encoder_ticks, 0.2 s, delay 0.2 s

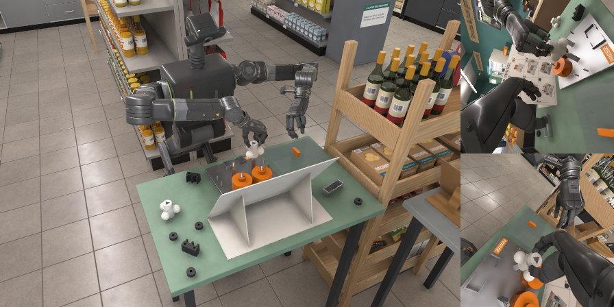R joints 118 22 -104 106 118 -44 -13, 378 71 160, 0 0 -100, 3 100 0, 26, tips 15 27 124, 24 68 125, 6 68 125, -10 43 56, -22 42 51. L joints 44 80 -23 130 90 -56 -28, 418 258 172, 48 4 -88, -37 92 -16, 45, tips 15 -17 125, 24 -77 126, 6 -77 125, -9 -40 66, -22 -40 59. Torso joints 258. Base. Camera 1319 -508 992, -70 35 -63, 46 89 -1
3391,2296,870,3249,3395,1549,1906,26,15,27,124,24,68,125,6,68,125,-10,43,56,-22,42,51,2547,2956,1787,3530,3071,1413,1726,45,15,-17,125,24,-77,126,6,-77,125,-9,-40,66,-22,-40,59,258,0,0,2048

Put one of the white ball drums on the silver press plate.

3370,2292,854,3258,3363,1573,1908,11,16,38,122,23,63,124,6,64,124,-10,43,56,-21,41,51,2547,2957,1788,3530,3071,1413,1726,45,15,-17,125,24,-76,125,6,-77,125,-9,-40,66,-21,-40,59,258,0,0,2048
